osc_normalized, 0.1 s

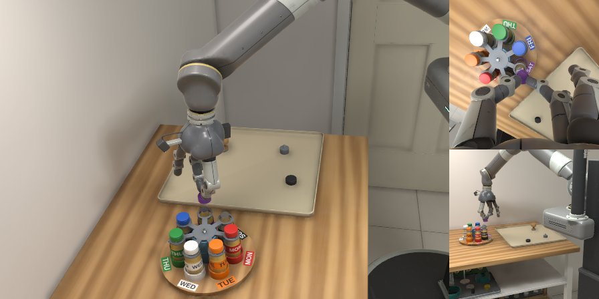R 736 171 155, 8 5 -100, 38 -92 -2, 8, tips 0 -17 175, 30 95 176, 0 14 177, -30 95 176. Camera 649 1055 864, 3 -82 -57, -100 2 -8

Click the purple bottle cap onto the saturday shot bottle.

[0.009, 0.010, -0.030, -0.006, 0.006, -0.015, 1.00, 0.000, 0.000, 0.000, 0.000, 0.000, 0.000, 0.000, 0.000, 0.000, 0.000, 0.000, 0.000]
